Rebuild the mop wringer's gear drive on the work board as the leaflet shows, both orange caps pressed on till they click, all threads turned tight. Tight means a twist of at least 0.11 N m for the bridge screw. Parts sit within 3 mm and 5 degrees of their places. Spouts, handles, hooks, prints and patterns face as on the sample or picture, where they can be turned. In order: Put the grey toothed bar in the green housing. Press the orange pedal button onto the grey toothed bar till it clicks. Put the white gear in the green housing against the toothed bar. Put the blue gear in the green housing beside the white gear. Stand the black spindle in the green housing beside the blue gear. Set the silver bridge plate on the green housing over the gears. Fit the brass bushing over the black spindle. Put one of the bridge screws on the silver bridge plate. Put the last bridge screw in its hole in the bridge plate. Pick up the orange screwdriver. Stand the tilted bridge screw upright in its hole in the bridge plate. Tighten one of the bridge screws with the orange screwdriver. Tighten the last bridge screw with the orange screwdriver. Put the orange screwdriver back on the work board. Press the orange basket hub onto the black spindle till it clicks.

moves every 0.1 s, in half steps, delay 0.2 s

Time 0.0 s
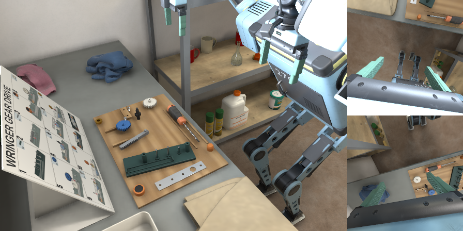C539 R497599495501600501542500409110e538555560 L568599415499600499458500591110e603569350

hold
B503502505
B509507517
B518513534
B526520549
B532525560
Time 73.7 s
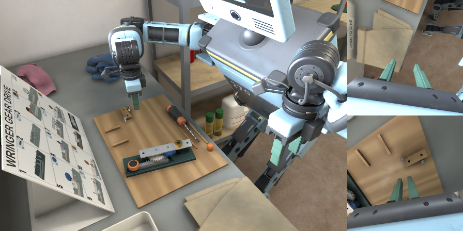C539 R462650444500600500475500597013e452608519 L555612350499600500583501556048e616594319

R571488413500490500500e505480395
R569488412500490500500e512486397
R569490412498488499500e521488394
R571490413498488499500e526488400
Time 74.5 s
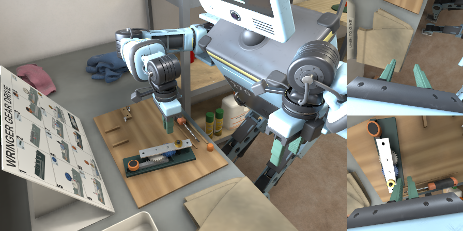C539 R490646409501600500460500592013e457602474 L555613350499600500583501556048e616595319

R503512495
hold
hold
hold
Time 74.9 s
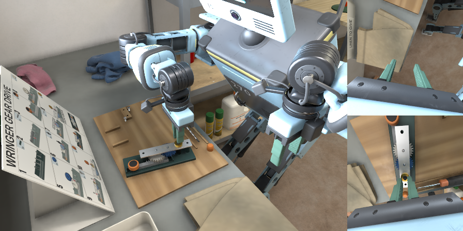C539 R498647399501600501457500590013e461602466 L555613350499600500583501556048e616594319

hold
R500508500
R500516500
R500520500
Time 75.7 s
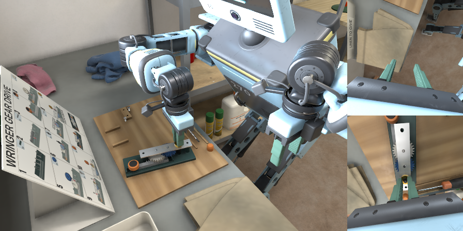C539 R498650399501600500457500590013e461604466 L555613350499600500583501556048e616594319

hold
R500512500
R500522500
R500530500
R499538502
R499540502
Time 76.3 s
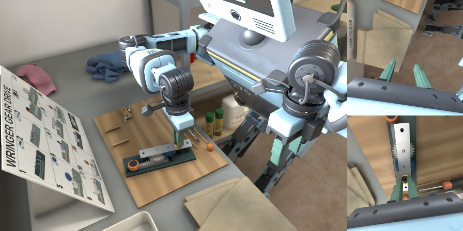C539 R498650399501600500457501590013e461605466 L555612350499600500583501556048e616594319

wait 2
R500546500
R499552502
R499554502
hold
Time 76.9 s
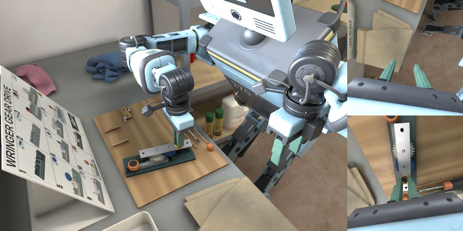C539 R498651399500600499457501590013e461605466 L555612350499600500583501556048e616594319

hold
R499524502
R499496502e501492498
R497474505e499480504
R490456515e495472518
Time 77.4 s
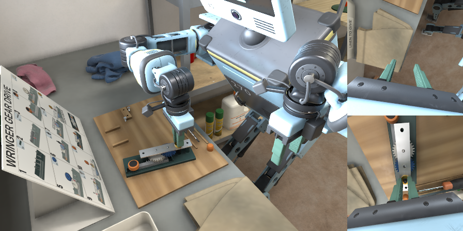C539 R498651399500600500457500590014e461605466 L555613350499600500583501556048e616595319

R472462539499498502500
R451482561500494500510
R440504575501494498500
R435512579500494500500
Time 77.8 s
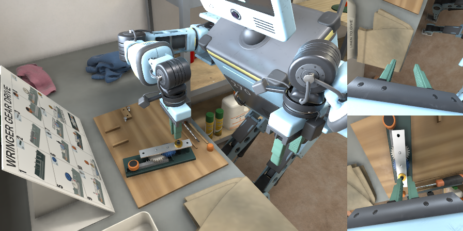C539 R495644403500600500457500590013e459600470 L555612350499600500583501556048e617594319

R436516580500494500500
R438516579500494500500e481514596
R438518579500494500500e489508596
R436518580500494500500
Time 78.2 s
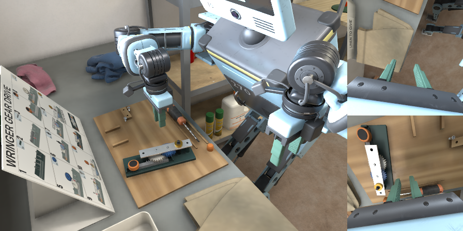C539 R482646419501600500452500588023e453605490 L555613350499600500583501556048e617594319

R438516579500494500500
R438518579502494501500
R438518579503494499500
R438518579500494500500
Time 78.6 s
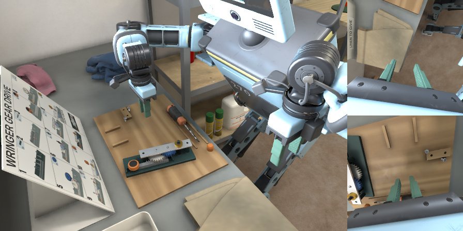C539 R468650436501600499449501586023e451608511 L555612350499600500583501556048e616594319

R438520579500494500500e521510584
R441520574500494500500e523504573
R462520546
R485518519
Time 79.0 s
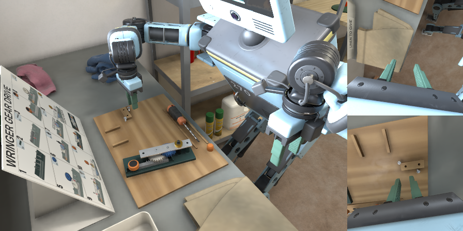C539 R455654454501600500445501583023e455611530 L555613350499600500583501556048e616595319

R499512502
R501504498
hold
hold
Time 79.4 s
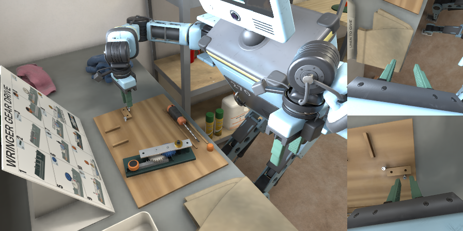C539 R450657460501600500443501582023e457612536 L555613350499600500583501556048e616594319

hold
R498510499
R498520499
R500524500
R500520500
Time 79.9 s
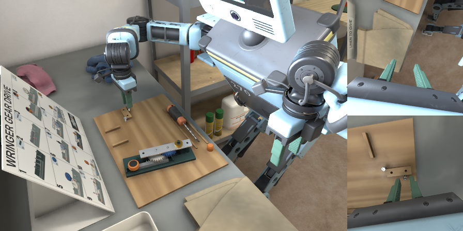C539 R450659460501600500443501582023e457612536 L555613350499600500583501556048e616594319

R500514500
hold
R500500500
R500498500500500500496
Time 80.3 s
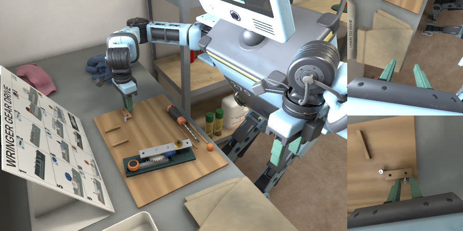C539 R450662460501600500443501582023e457614536 L555613350499600500583501556048e616595319

hold
R500500500500500500496
hold
R500500500500500500496
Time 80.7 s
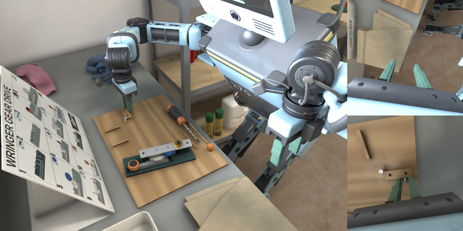C539 R450662460501600500443500582015e457614536 L555613350499600500583501556048e616595319

hold
R500500500500500500497
hold
hold
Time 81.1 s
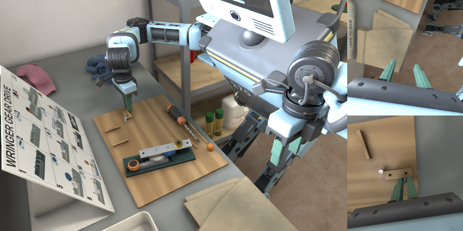C539 R450662460501600500443500582010e457614536 L555613350499600500583501556048e616595319

hold
R504478491500498500497
R510458475500496500500
R519456443500484500500
R528466412500470500500e475482408
R531474396502466501500e477482395
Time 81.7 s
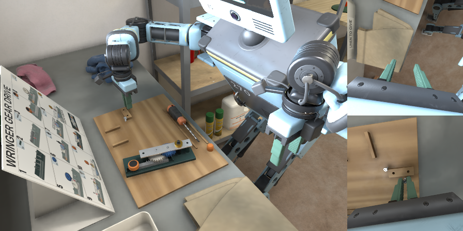C539 R450658457501600500442501582010e456612533 L555613350499600500583501556048e616594319

R533480394500466500500e484484391
R533482394500466500500
R533482394500468500500
R534482393499468502500
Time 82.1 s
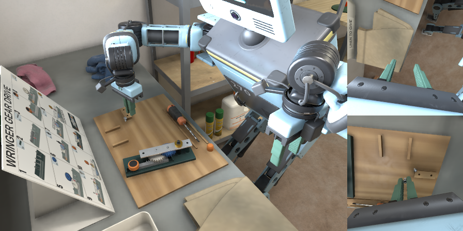C539 R457652437501600500425500566010e451609512 L555613350499600500583501556048e616594319

R534482393497468501500
R535480394498468499500e524482393
R534482395500468500500e531480396
R530492402499470502500e536484404
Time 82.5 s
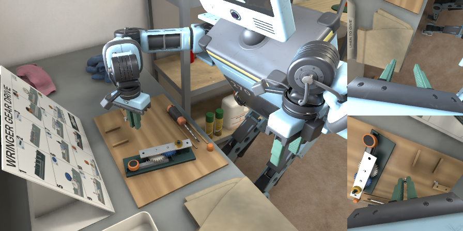C539 R464648414501600500411500546010e453607488 L555613350499600500583501556048e616594319

R524504417499474502500
R515514452498484499500
R506522484
R497516501
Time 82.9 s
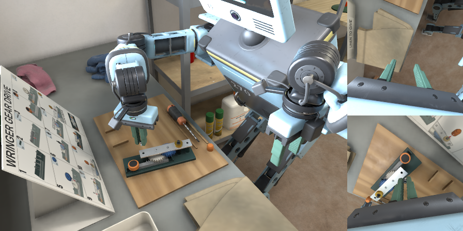C539 R470646393500600501403500525010e460604468 L555613350499600500583501556048e616594319

R499506502499500502500
hold
hold
hold
